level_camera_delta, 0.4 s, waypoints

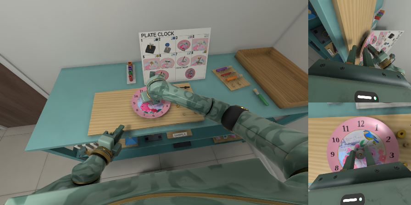R -19 513 374, -16 89 42, 93 -1 36, 29. L -147 502 192, 25 44 86, 14 -90 42, 20. Base. Head -8 56. Camera 581, 0 83 56, 100 0 0

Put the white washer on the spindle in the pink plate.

R501510500500500500495 L500500500502501500500 B500500500 E502498
